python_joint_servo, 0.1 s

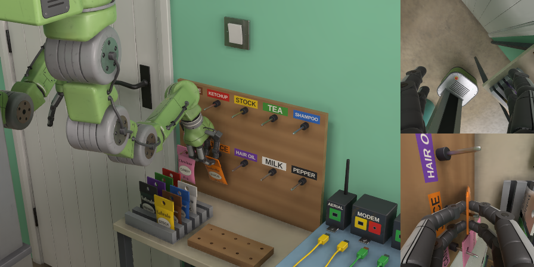R joints -12 10 33 55 147 86 -7, 658 -109 168, 44 -5 -90, -89 9 -44, 0, tips 18 -6 147, 18 8 147, -18 8 146, -18 -7 146. L joints 10 1 48 69 105 165 -137, 516 275 266, 0 0 -100, 63 -78 0, 126, tips 18 74 147, 18 -74 147, -18 -74 147, -18 74 147. Torso joints 789. Base. Camera -792 -1027 1011, 76 50 -41, 54 -84 -3
right.servo_j([-0.211, 0.167, 0.582, 0.953, 2.559, 1.508, -0.115])
right.gripper.move(0.000)
right.move_thumb(0.018, -0.006, 0.147)
right.move_index(0.018, 0.008, 0.147)
right.move_middle(-0.018, 0.008, 0.146)
right.move_ring(-0.018, -0.007, 0.146)
left.servo_j([0.177, 0.018, 0.843, 1.206, 1.828, 2.883, -2.384])
left.gripper.move(0.126)
left.move_thumb(0.018, 0.074, 0.147)
left.move_index(0.018, -0.074, 0.147)
left.move_middle(-0.018, -0.074, 0.147)
left.move_ring(-0.018, 0.074, 0.147)
torso.move(0.789)
base.move(0.000, 0.000, 0.000)

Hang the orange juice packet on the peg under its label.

right.servo_j([-0.210, 0.186, 0.557, 0.945, 2.571, 1.452, -0.089])
right.move_thumb(0.018, 0.002, 0.142)
right.move_index(0.018, -0.005, 0.141)
right.move_middle(-0.018, -0.005, 0.141)
right.move_ring(-0.018, 0.005, 0.141)
left.servo_j([0.177, 0.019, 0.842, 1.206, 1.828, 2.883, -2.384])
